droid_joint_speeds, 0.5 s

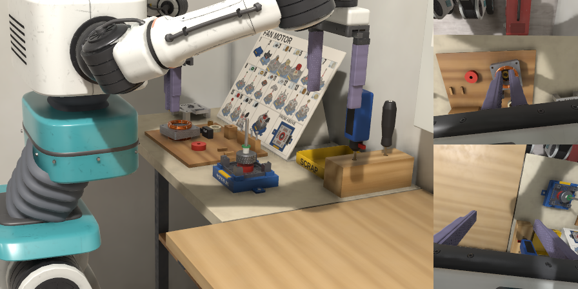R joints 119 41 -102 90 -69 98 -132, 480 -225 257, 0 0 -100, 0 100 0, 128. L joints 96 75 -96 122 -89 89 -125, 368 334 100, 0 1 -100, -15 99 1, 15. Torso joints 329. Base. Camera -267 -1302 575, 40 86 -31, 91 -42 2

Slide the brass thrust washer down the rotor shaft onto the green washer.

[0.00, 0.00, 0.00, 0.00, 0.00, 0.00, 0.00, 0.00, 0.11, -0.71, 0.05, -0.06, 0.16, 0.03, 0.55, 1.00, -0.002, 0.000, 0.000, 0.000]
